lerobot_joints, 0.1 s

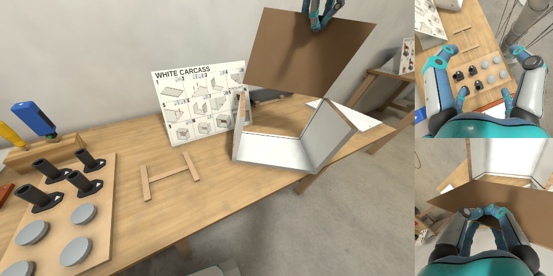R joints 84 62 -75 74 85 -102 7, 531 -423 404, -7 -30 -95, 92 34 -18, 0, tips 0 -4 122, 6 0 122, 0 10 121, -9 0 121. L joints 57 85 -63 97 -46 75 -133, 401 338 359, -15 -62 -77, -82 -36 45, 110, tips 0 61 123, 62 0 123, 0 -62 123, -62 0 123. Torso joints 626. Base. Head -15 42. Camera 157 -22 427, 72 -19 -67, -26 -97 0
{"right_j1.pos": 83.7, "right_j2.pos": 62.3, "right_j3.pos": -75.3, "right_j4.pos": 74.5, "right_j5.pos": 84.5, "right_j6.pos": -102.4, "right_j7.pos": 6.7, "right_grip.pos": 0, "right_thumb_x.pos": 0.0, "right_thumb_y.pos": -4.3, "right_thumb_z.pos": 121.7, "right_index_x.pos": 5.7, "right_index_y.pos": 0.0, "right_index_z.pos": 122.3, "right_middle_x.pos": 0.0, "right_middle_y.pos": 9.5, "right_middle_z.pos": 120.9, "right_ring_x.pos": -9.2, "right_ring_y.pos": 0.0, "right_ring_z.pos": 120.6, "left_j1.pos": 57.3, "left_j2.pos": 85.1, "left_j3.pos": -63.3, "left_j4.pos": 97.5, "left_j5.pos": -46.1, "left_j6.pos": 74.7, "left_j7.pos": -132.7, "left_grip.pos": 87, "left_thumb_x.pos": 0.0, "left_thumb_y.pos": 61.3, "left_thumb_z.pos": 122.7, "left_index_x.pos": 61.9, "left_index_y.pos": 0.0, "left_index_z.pos": 123.0, "left_middle_x.pos": 0.0, "left_middle_y.pos": -62.0, "left_middle_z.pos": 123.3, "left_ring_x.pos": -62.2, "left_ring_y.pos": 0.0, "left_ring_z.pos": 123.4, "t1.pos": 626.2, "forward.pos": 0.0, "left.pos": 0.0, "turn_left.pos": 0.0, "pan.pos": -15.0, "tilt.pos": 42.0}

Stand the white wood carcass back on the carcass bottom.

{"right_j1.pos": 82.6, "right_j2.pos": 62.4, "right_j3.pos": -75.5, "right_j4.pos": 75.1, "right_j5.pos": 83.9, "right_j6.pos": -101.5, "right_j7.pos": 7.0, "right_grip.pos": 0, "right_thumb_x.pos": 1.0, "right_thumb_y.pos": 31.6, "right_thumb_z.pos": 79.8, "right_index_x.pos": -34.3, "right_index_y.pos": 0.0, "right_index_z.pos": 52.3, "right_middle_x.pos": 2.0, "right_middle_y.pos": -30.5, "right_middle_z.pos": 72.4, "right_ring_x.pos": 27.8, "right_ring_y.pos": -1.0, "right_ring_z.pos": 81.6, "left_j1.pos": 57.3, "left_j2.pos": 85.1, "left_j3.pos": -63.3, "left_j4.pos": 97.5, "left_j5.pos": -46.1, "left_j6.pos": 74.7, "left_j7.pos": -132.7, "left_grip.pos": 87, "left_thumb_x.pos": 0.0, "left_thumb_y.pos": 61.8, "left_thumb_z.pos": 122.7, "left_index_x.pos": 62.2, "left_index_y.pos": 0.0, "left_index_z.pos": 123.0, "left_middle_x.pos": 0.0, "left_middle_y.pos": -61.9, "left_middle_z.pos": 123.3, "left_ring_x.pos": -62.4, "left_ring_y.pos": 0.0, "left_ring_z.pos": 123.3, "t1.pos": 626.2, "forward.pos": 0.0, "left.pos": 0.0, "turn_left.pos": 0.0, "pan.pos": -14.8, "tilt.pos": 42.0}
